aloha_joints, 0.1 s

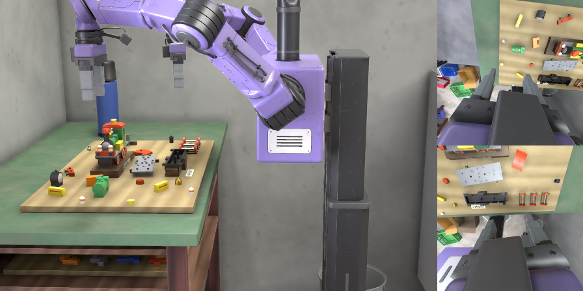R joints 148 53 62 118 -14 -115 85, 386 -197 262, 0 0 -100, 18 -98 0, 66. L joints 144 32 49 81 -9 -113 68, 526 214 292, 0 0 -100, -5 -100 0, 61. Torso joints 706. Base. Camera 53 1684 526, 11 -96 -24, -99 -11 -2
[2.509, 0.560, 0.860, 1.420, -0.165, -1.976, 1.184, 0.65, 2.583, 0.932, 1.074, 2.052, -0.248, -2.010, 1.476, 0.70, 0.706, 0.000, 0.000, 0.000]

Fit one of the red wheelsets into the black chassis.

[2.361, 0.536, 0.898, 1.362, -0.296, -1.871, 1.074, 0.25, 2.532, 1.036, 1.090, 2.103, -0.305, -2.050, 1.282, 0.70, 0.705, 0.000, 0.000, 0.000]
